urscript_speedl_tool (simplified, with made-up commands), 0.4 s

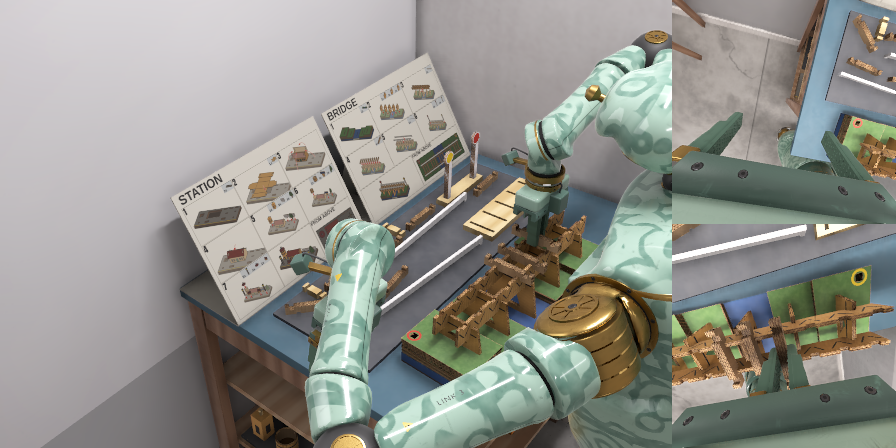R 331 885 1153, 0 100 0, 68 0 73, 11. L -32 833 833, -15 98 13, 66 0 75, 110. Base. Camera 1037, -3 59 81, 100 5 0

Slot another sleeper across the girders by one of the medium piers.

right: speedl(in_tool([0.001, -0.001, 0.004, 0.00, 0.00, 0.01]), a=5)
right: rq_move(235)
left: speedl(in_tool([0.000, 0.000, 0.000, 0.00, 0.00, 0.00]), a=5)
left: rq_move(0)
set_base([0.000, 0.000, 0.000])
